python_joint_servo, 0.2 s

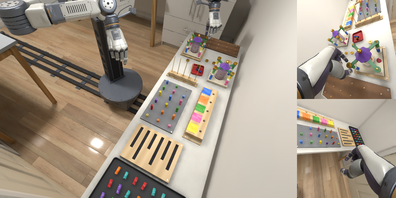R joints 97 54 -92 130 -121 90 -89, 485 -193 1010, 0 0 -100, 97 -26 0, 17, tips 15 24 125, 15 69 126, 6 43 74, -10 40 66, -22 39 60. L joints 102 84 -113 100 102 -44 -21, 513 425 922, -1 0 -100, -86 52 1, 15, tips 15 -26 124, 15 -68 125, 7 -44 72, -10 -40 65, -22 -39 59. Torso joints 676. Base. Camera 1014 -471 1517, -44 38 -81, 61 79 4
right.servo_j([1.701, 0.942, -1.614, 2.274, -2.119, 1.577, -1.550])
right.gripper.move(0.017)
right.move_thumb(0.015, 0.024, 0.125)
right.move_index(0.015, 0.069, 0.126)
right.move_middle(0.006, 0.043, 0.074)
right.move_ring(-0.010, 0.040, 0.066)
right.move_little(-0.022, 0.039, 0.060)
left.servo_j([1.778, 1.461, -1.971, 1.752, 1.776, -0.765, -0.365])
left.gripper.move(0.015)
left.move_thumb(0.015, -0.026, 0.124)
left.move_index(0.015, -0.068, 0.125)
left.move_middle(0.007, -0.044, 0.072)
left.move_ring(-0.010, -0.040, 0.065)
left.move_little(-0.022, -0.039, 0.059)
torso.move(0.676)
base.move(0.000, 0.000, 0.000)

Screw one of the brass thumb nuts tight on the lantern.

right.gripper.move(0.018)
right.move_ring(-0.010, 0.041, 0.066)
right.move_little(-0.021, 0.039, 0.059)
left.servo_j([1.780, 1.487, -1.971, 1.874, 1.383, -0.756, 0.242])
left.gripper.move(0.016)
left.move_thumb(0.016, -0.025, 0.124)
left.move_index(0.015, -0.067, 0.125)
left.move_middle(0.007, -0.044, 0.074)
left.move_ring(-0.010, -0.040, 0.066)
left.move_little(-0.021, -0.040, 0.059)
